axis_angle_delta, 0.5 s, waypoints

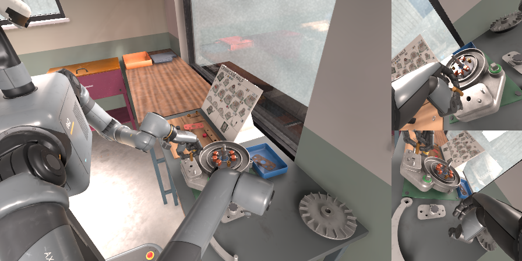R 532 -252 133, 1 -2 -100, 66 75 -1, 30, tips 17 24 123, 26 70 125, 6 70 124, -13 41 66. L 451 40 127, 6 -3 -100, -99 -14 -6, 1, tips 17 -32 107, 25 -55 109, 6 -44 68, -13 -42 60. Base. Camera 286 -575 702, 24 78 -58, 93 -35 -8

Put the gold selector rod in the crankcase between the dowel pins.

right position: 0.0 0.0 0.0; rotation: -0.02 0.00 -1.00 0.3; gripper: 3.0; thumb: 0.0 0.0 0.0; index: 0.0 0.0 0.0; middle: 0.0 0.0 0.0; ring: 0.0 0.0 0.0
left position: -0.7 -0.7 -1.3; rotation: -0.33 0.94 0.04 0.2; gripper: 0.0; thumb: 0.1 -0.3 -0.1; index: 0.0 0.3 -0.1; middle: 0.0 0.0 0.0; ring: 0.0 0.0 0.0
base: 0.0 0.0 0.0
